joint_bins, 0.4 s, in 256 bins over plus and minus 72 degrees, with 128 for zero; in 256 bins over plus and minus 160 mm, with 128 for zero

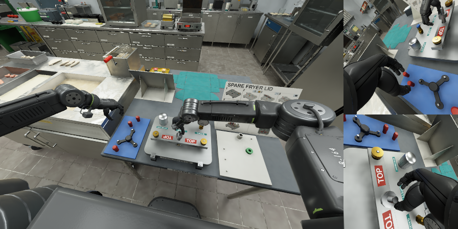R joints 85 19 -103 101 66 -62 49, 456 35 929, -21 -18 -96, 73 62 -27, 37, tips 5 16 104, 20 65 105, 5 65 105, -9 34 55, -18 33 50. L joints 111 90 -120 117 93 -46 -11, 440 349 1004, -1 0 -100, -82 57 1, 35, tips 13 -15 104, 20 -63 106, 5 -63 105, -8 -34 55, -18 -33 50. Torso joints 770. Base. Camera 130 15 1437, 64 12 -76, 18 -98 0

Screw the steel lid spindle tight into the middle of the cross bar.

127 128 128 133 125 126 133 131 134 127 128 128 128 128 128 128 128 128 128 128 128 128 128 128 128 128 128 128 128 128 111 128 128 128 128 128 128 128 128 128 128 128 128 128 128 128 128 128 128 128
